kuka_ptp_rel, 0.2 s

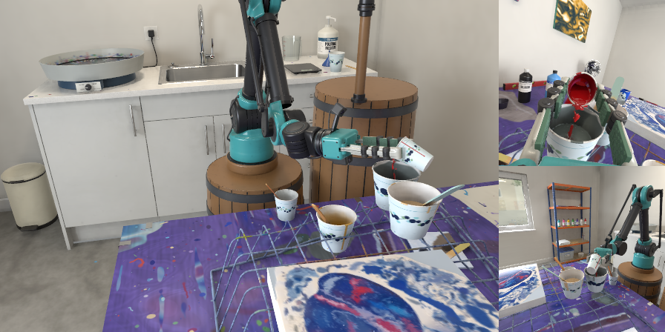R joints -95 23 147 106 34 76, 15 648 319, -61 78 16, 79 61 0, 44. Camera 442 1366 651, -14 -90 -42, -98 17 -4

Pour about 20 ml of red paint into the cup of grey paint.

PTP_REL {A1 -0.16, A2 2.15, A3 2.36, A4 5.27, A5 0.67, A6 -4.27}
GRIP(41.6)
